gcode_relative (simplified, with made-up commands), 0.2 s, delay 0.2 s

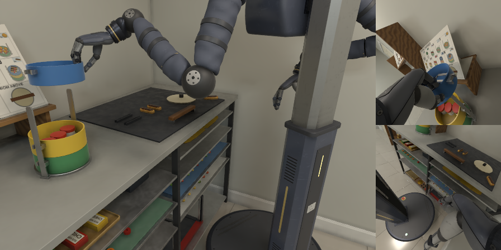R 118 -200 880, -38 7 -92, 63 74 -21, 96, tips 15 -12 123, 21 106 124, 4 106 125, -13 107 122, -28 104 102. L 339 608 1090, 9 38 -92, -25 -89 -39, 0, tips 16 -37 124, 22 -53 126, 4 -50 124, -13 -51 122, -28 -61 109. Base. Camera -576 800 1253, 77 -51 -39, -55 -84 0

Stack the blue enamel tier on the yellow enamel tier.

T2 G91 G1 X-13.2 Y11.7 Z-20.3 A0.2 B0.2 C4.3 S0.0
